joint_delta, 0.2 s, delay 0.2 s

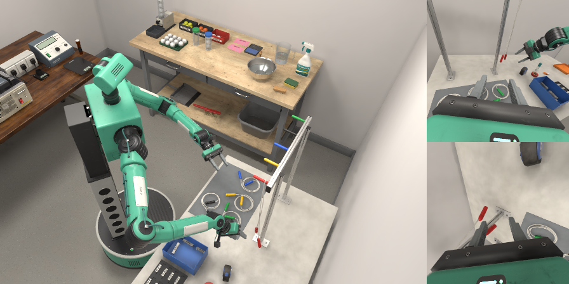R joints 104 105 -134 107 -138 34 156, 436 -679 178, 56 -26 -79, -62 49 -61, 50. L joints 48 2 -75 88 -130 25 -3, 507 -310 267, 19 -94 -28, -98 -20 0, 50. Torso joints 755. Camera -19 -1276 1723, 29 59 -75, 91 -41 3

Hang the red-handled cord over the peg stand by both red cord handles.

R444628591609520538420500 L501500499498502498499500
